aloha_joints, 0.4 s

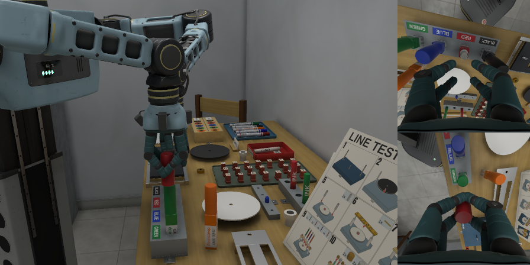R joints 101 26 -108 93 -80 76 -144, 481 -74 214, 0 0 -100, 88 48 0, 0, tips 19 -1 128, 19 7 131, -19 0 127, -19 -6 132. L joints 97 32 -111 113 88 -72 36, 396 80 163, 0 1 -100, -71 70 1, 26, tips 19 21 131, 19 -21 131, -19 -20 131, -19 20 131. Torso joints 773. Base. Camera 865 -627 487, -47 84 -29, 88 48 -2
[1.694, 0.552, -1.943, 1.974, 1.540, -1.258, 0.626, 0.23, 0.019, 0.021, 0.131, 0.019, -0.021, 0.131, -0.019, -0.020, 0.131, -0.019, 0.020, 0.131, 1.769, 0.447, -1.892, 1.629, -1.404, 1.326, -2.513, 0.00, 0.019, -0.001, 0.128, 0.019, 0.007, 0.131, -0.019, 0.000, 0.127, -0.019, -0.006, 0.132, 0.773, 0.000, 0.000, 0.000]

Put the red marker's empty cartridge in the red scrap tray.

[1.672, 0.545, -1.957, 1.964, 1.514, -1.234, 0.632, 0.23, 0.019, 0.021, 0.131, 0.019, -0.021, 0.131, -0.019, -0.020, 0.130, -0.019, 0.020, 0.130, 1.771, 0.448, -1.892, 1.629, -1.405, 1.327, -2.511, 0.00, 0.018, 0.032, 0.099, 0.019, -0.042, 0.074, -0.019, -0.041, 0.078, -0.019, 0.043, 0.070, 0.773, 0.000, 0.000, 0.000]
